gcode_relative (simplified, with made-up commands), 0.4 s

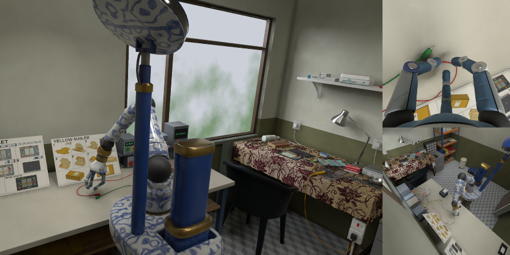R 514 123 72, 4 32 -95, 65 71 26, 24, tips 0 -20 146, 18 10 146, -17 10 146. Base. Camera -874 604 818, 75 -61 -26, -61 -79 9

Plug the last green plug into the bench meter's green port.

G91 G1 X-19.3 Y-26.6 Z1.0 A-11.9 B2.9 C8.2 S23.9
